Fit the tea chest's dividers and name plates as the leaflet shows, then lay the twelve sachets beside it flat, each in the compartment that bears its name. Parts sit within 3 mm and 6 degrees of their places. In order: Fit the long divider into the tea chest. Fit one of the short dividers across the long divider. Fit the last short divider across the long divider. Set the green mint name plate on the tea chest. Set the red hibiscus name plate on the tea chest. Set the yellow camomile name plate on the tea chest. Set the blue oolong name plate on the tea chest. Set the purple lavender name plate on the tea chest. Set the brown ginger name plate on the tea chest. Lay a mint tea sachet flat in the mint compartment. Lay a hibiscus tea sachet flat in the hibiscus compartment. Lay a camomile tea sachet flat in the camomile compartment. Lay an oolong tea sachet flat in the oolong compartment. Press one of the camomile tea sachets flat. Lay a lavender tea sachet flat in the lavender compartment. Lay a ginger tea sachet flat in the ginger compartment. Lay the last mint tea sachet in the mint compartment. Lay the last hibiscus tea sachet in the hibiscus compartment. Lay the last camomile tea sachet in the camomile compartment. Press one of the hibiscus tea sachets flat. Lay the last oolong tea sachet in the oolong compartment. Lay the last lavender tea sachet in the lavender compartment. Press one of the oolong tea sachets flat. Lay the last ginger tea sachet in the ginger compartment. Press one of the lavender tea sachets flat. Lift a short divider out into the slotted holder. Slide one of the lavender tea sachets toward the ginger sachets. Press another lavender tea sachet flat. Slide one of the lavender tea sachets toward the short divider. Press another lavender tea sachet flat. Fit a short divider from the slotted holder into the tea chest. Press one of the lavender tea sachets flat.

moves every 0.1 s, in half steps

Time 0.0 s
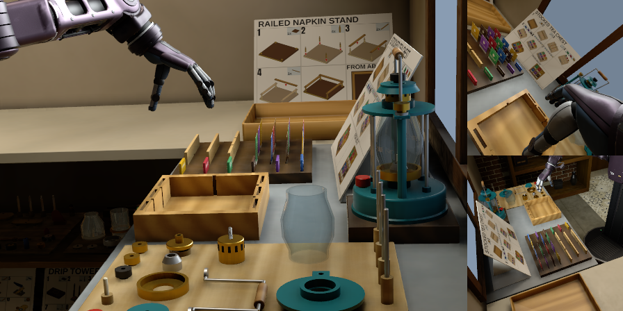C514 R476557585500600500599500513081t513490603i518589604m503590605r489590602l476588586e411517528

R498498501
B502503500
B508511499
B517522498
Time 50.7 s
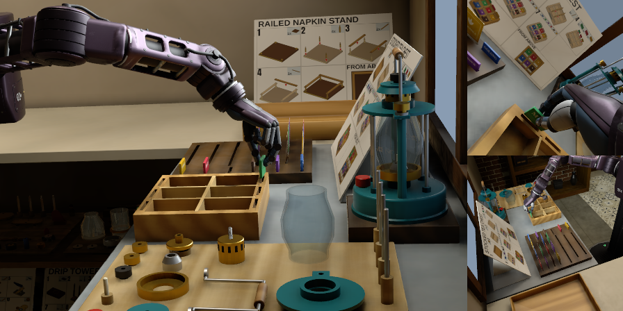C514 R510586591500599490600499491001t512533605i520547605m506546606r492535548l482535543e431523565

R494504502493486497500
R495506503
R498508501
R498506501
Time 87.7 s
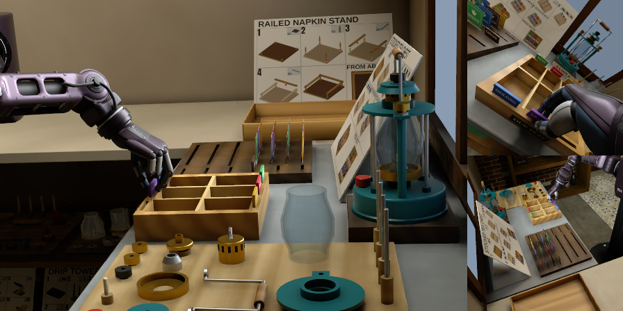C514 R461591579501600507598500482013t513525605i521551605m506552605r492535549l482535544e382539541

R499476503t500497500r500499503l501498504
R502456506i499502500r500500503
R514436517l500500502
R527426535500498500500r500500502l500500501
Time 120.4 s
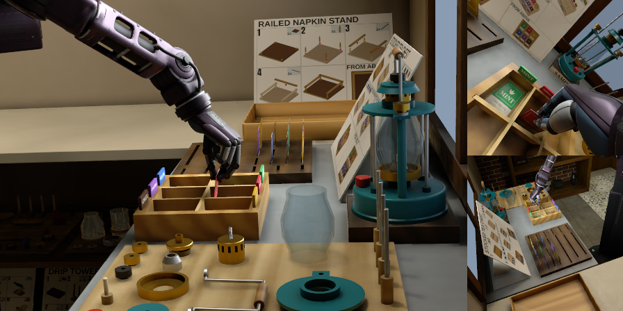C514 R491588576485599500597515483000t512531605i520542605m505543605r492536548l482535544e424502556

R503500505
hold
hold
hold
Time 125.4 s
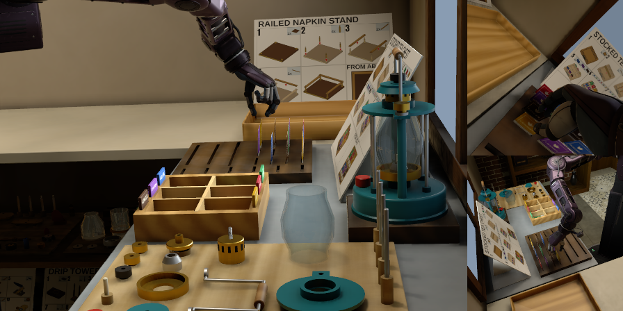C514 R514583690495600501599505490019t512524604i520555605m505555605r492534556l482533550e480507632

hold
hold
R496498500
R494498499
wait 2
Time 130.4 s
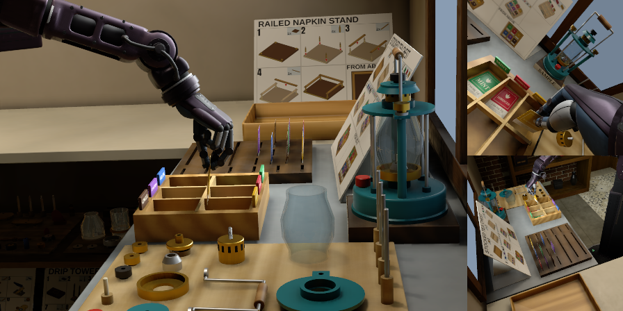C514 R488577557488599501599512489000t513532605i520543606m506545605r491535548l482535544e409504554

R500498504
hold
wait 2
R502500506e503508501
hold
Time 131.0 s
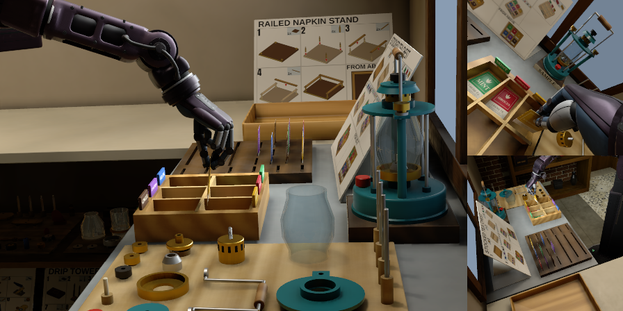C514 R488577557488599501599512488000t513533605i521543606m506545605r491535548l482535544e409504554

R502500506
hold
hold
R500496504497514502500
R500496504493528504500
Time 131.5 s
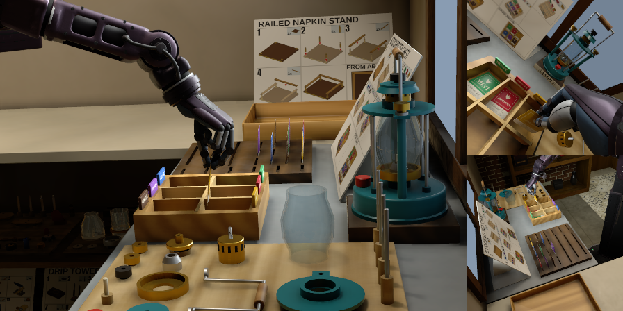C514 R488577558488599501598512486000t513533605i521543606m506545605r491535548l482535544e409505554

R502508506
R502524503496508500500
R502538503498496501500
R499544503498494501500
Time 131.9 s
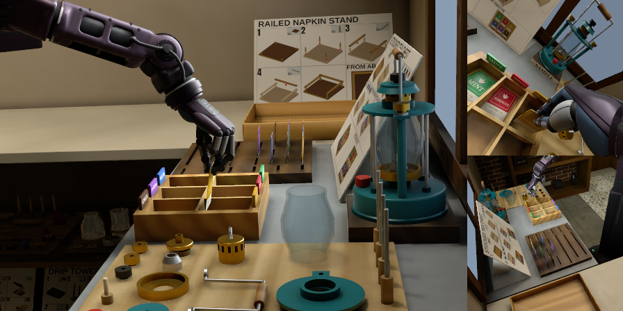C514 R489581558486599499596513477000t513533605i521543606m506545605r491535548l482535544e412506554

R498542504e514512503
R498534504500496500500e509516503
R499520503e504512502
Re503500501
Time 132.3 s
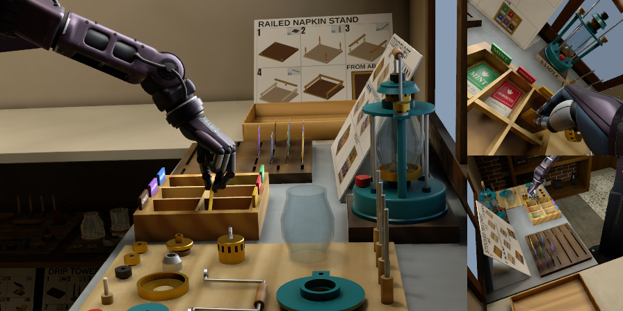C514 R488587558486599499597514479000t513533605i521543606m506545605r491535548l482535544e413508555

R499500503
hold
hold
R498500501500498500500
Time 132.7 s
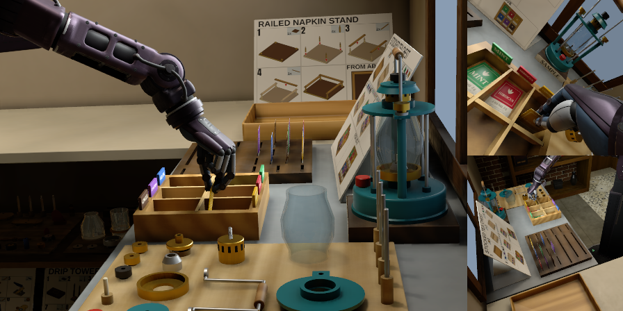C514 R488588558486599499597514480000t513533605i521543606m506545605r491535548l482535544e414508554

R498502501502498499500
R498504501502498499500
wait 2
R499500503t502509497i499498499m499496498
Rt501503499i500499500m500499499
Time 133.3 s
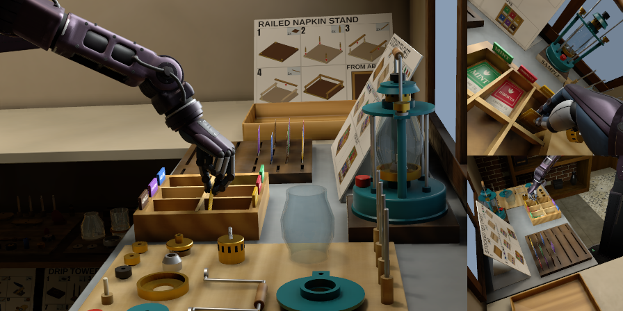C514 R488588558487599500597513481000t513532605i521543606m506545605r491535548l482535544e414508554

R501500502t500499500i500501500m500501500
Rt500497500i501505501m500503500
Rt500495500m500505500
Rt500490499i500512499m500511500r500499502l500499502
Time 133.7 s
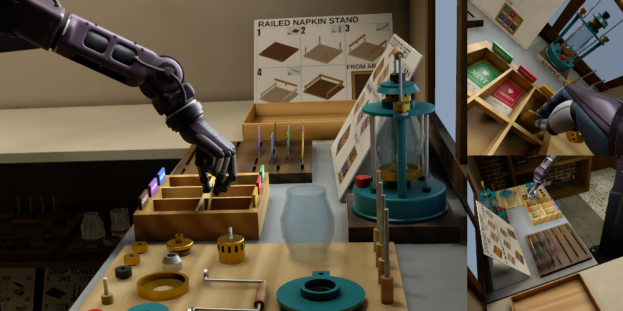C514 R488588558486599500597513481006t513528605i521545606m506549605r491535548l482535544e414508554

Rt500493499i500513500m500508500r501498503l500499503
Rt500497499i499509499m500504500r500499505l500500503
Ri499504499l500500502
Rt500501500
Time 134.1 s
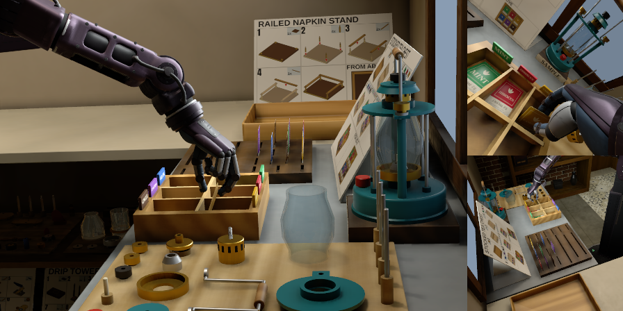C514 R488588558486599500597513481019t513524604i520555605m506555605r491534553l481534547e414508554

Ri500499500r500500502l500500501
R499496503l500500501
R500490504r500500502
R500476504
R503462508l501500501
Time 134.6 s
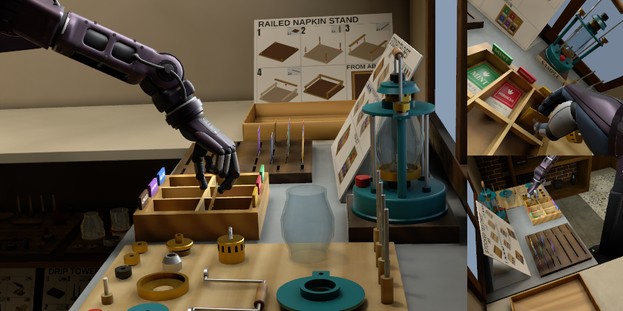C514 R489587558487599500597513481018t513524604i520554606m506555605r491534555l481534548e413507554

R510460534499498498500
R520464568
R531476596501498497500l500499501e532508505
R535486610501498497500e549508509
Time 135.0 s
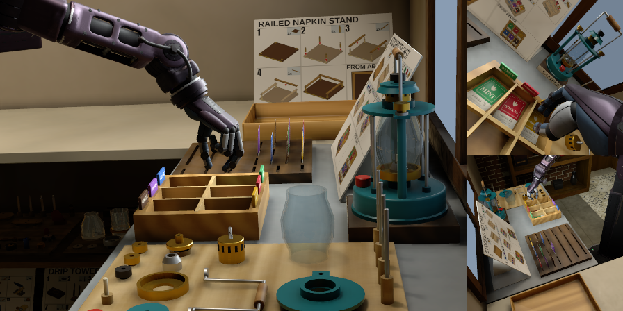C514 R492580568488599499598512482018t513524604i520554606m506554605r491534556l482534549e415506554

R538494614501496497500e564506514
R536494615e578490518
R536496615501496497500e593474526
R536498615e601468535
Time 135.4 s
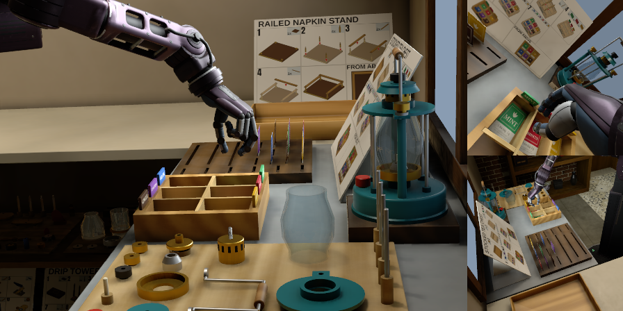C514 R498579589489599499598510484018t513524604i520554606m506554605r491534556l482533550e429505558

R535500618501496497500e602474544
R536500615
R536498615502498496500
R535498613502498496500
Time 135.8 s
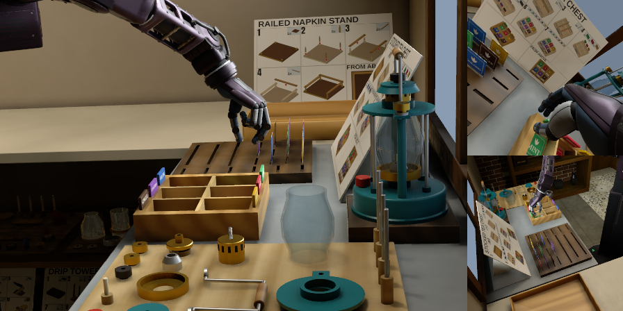C514 R505579611491600499599509486018t513524604i520554606m506554605r491534556l482533550e448501568

R535498613
R534498611501496497500
R533498610
R532500608501496497500
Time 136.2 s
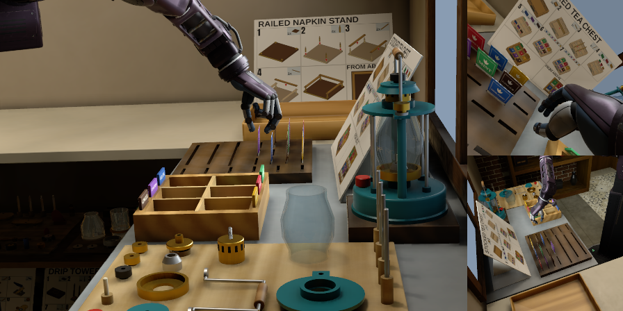C514 R512579632493600500599507488018t513524604i520554606m506554605r491534556l482533550e463500582

R530504602
R526510593501498497500
R519516571501498497500
R514518548
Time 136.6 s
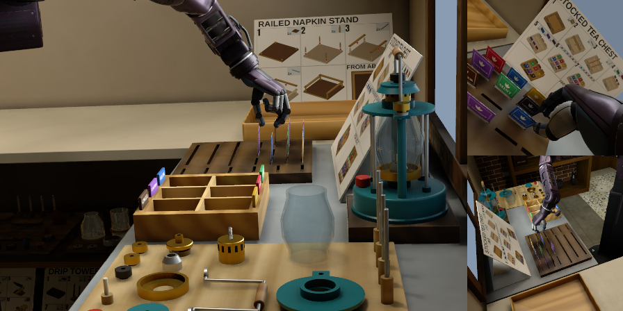C514 R517581649494600500599506489018t513524604i520554606m506554605r491534556l482533550e473502597

R506512525
hold
hold
hold
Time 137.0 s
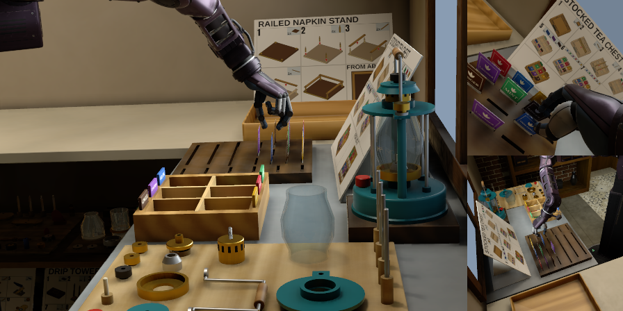C514 R518583652494600500599506489018t513524604i520554606m506554605r491534556l482533550e474503600

hold
hold
R496498498
hold
hold
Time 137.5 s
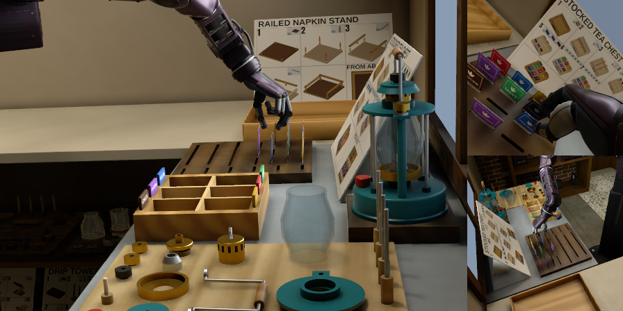C514 R518582652494600500599506490018t513524604i520554606m506554605r491534556l482533550e474503600

hold
hold
R498512501
R498526501501498502500t500505500i500494500m500495500
R498534501
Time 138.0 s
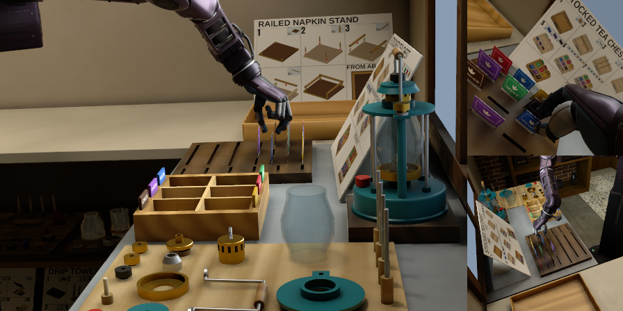C514 R518585652494600500599506490017t513525604i520553606m506554605r491534556l482533550e474504601

R500532500t500505500i500493500m499495500
R498520501t500505500i500493500m499495500
Rt500504500i500493500m500495500
R498500501502500499500t500504500m500495500
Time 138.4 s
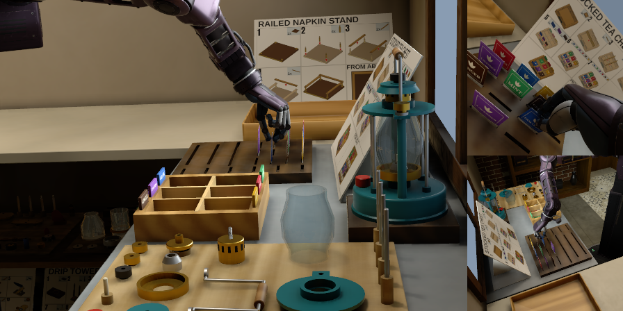C514 R518589652493600500599507490002t513531605i520545606m505546606r491534556l482533550e474506602

Rt500505500m500495500
Rt500504499i499496499m500499499r500500499
R497496499t501509497i499495498m500498498r500500497l501500498
R497484499
